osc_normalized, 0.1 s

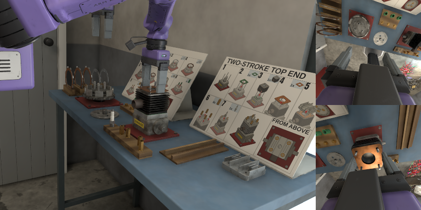R 513 -124 164, 0 0 -100, -6 -100 0, 77. L 488 204 304, 0 0 -100, 0 -100 0, 94. Base. Camera -61 -867 371, 61 75 -28, 79 -61 8

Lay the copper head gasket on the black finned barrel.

[-0.003, -0.005, -0.012, 0.000, 0.000, 0.000, -0.40, 0.000, 0.000, 0.000, 0.000, 0.000, 0.000, -1.00, 0.000, 0.000, 0.000]
